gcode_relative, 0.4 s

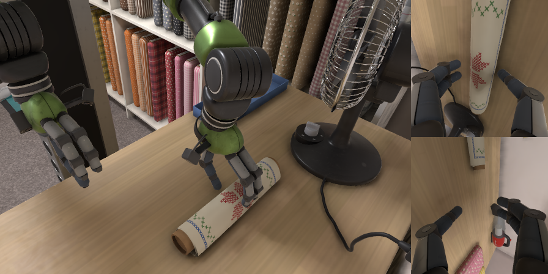R 472 -200 124, 82 0 -57, 57 0 82, 62, tips 0 -40 146, 12 39 147, -12 39 147. L 623 0 49, 39 0 -92, -92 1 -39, 66, tips 0 42 146, 12 -41 147, -12 -40 146. Base. Camera 821 -301 482, -51 56 -65, 71 70 4

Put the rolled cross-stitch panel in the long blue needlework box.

T1 G91 G1 X0.0 Y0.0 Z0.0 A0.0 B0.0 C0.0 S62.6
T2 G91 G1 X1.0 Y0.3 Z-10.0 A-0.1 B1.8 C0.1 S66.1
